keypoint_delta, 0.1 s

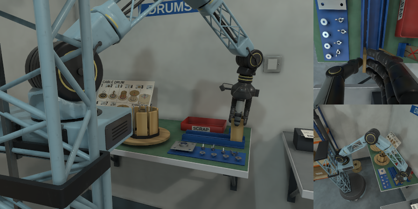R 368 279 1014, -8 99 9, 40 -5 91, 7, tips 0 -19 176, 30 10 178, 0 11 178, -30 10 178. Base. Camera 1231, 0 20 98, 100 1 0

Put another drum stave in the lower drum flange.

R500493500503499506498500494t500526487i500489494m500487494r500488494 B500500500
